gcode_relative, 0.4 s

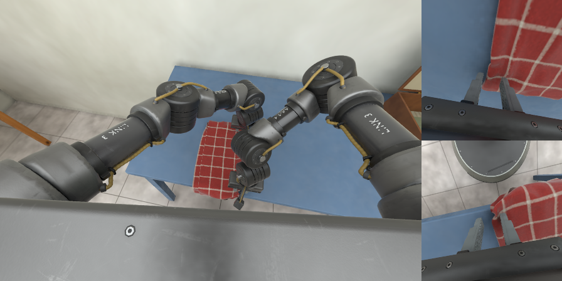R 288 -105 32, 0 0 -100, 14 99 0, 32. L 564 -121 32, 30 -5 -95, 14 99 0, 32. Base. Head 3 60. Camera 117 3 696, 50 3 -87, 5 -100 0

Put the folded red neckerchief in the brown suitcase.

T1 G91 G1 X-2.9 Y-0.9 Z18.9 A0.0 B0.0 C0.0 S35.0
T2 G91 G1 X-2.9 Y1.1 Z18.5 A0.1 B-1.2 C0.0 S34.9
